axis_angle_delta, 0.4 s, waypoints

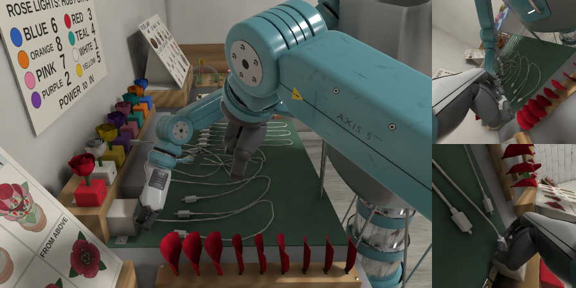R 576 63 18, 46 -6 -88, -2 100 -7, 2, tips 21 34 106, 19 58 108, 7 45 63. L 376 220 260, 25 0 -97, 0 100 0, 8, tips 17 -30 106, 18 -63 108, 6 -44 74. Base. Camera 389 607 512, 3 -88 -48, -100 -1 -3

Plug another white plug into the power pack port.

right position: 1.1 -0.2 0.1; rotation: 0.06 -0.92 -0.38 0.3; gripper: 0.0; thumb: 0.0 2.1 -1.3; index: 0.4 -1.9 -1.4; middle: 0.0 0.0 0.0
left position: 0.1 0.0 0.0; rotation: -0.15 0.97 -0.17 0.1; gripper: 0.9; thumb: 0.0 0.1 0.0; index: -0.1 0.0 0.0; middle: 0.0 0.0 0.0
base: 0.0 0.0 0.0
